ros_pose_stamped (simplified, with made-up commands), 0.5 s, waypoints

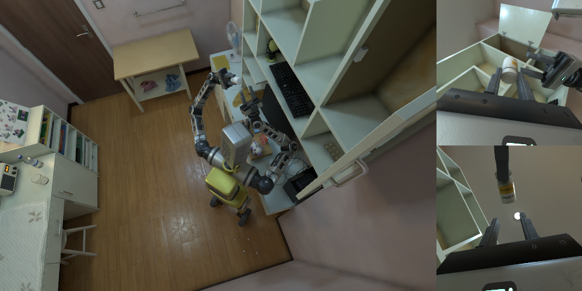R 329 84 818, 15 46 88, -91 41 -7, 44. L 362 176 820, -20 -83 53, -19 -49 -85, 32. Base. Camera -306 -248 1632, 33 31 -89, 56 -83 -8
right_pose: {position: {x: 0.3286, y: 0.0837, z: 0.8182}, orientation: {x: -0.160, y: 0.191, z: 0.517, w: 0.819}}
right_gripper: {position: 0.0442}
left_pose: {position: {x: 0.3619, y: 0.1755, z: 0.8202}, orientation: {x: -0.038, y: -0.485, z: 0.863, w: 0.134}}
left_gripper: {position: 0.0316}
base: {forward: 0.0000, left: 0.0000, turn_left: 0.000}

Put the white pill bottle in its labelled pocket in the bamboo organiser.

right_pose: {position: {x: 0.3220, y: 0.0648, z: 0.7862}, orientation: {x: -0.160, y: 0.190, z: 0.517, w: 0.819}}
left_pose: {position: {x: 0.3868, y: 0.1923, z: 0.7102}, orientation: {x: 0.017, y: -0.633, z: 0.767, w: 0.105}}
left_gripper: {position: 0.0217}
base: {forward: 0.0000, left: -0.0001, turn_left: 0.000}
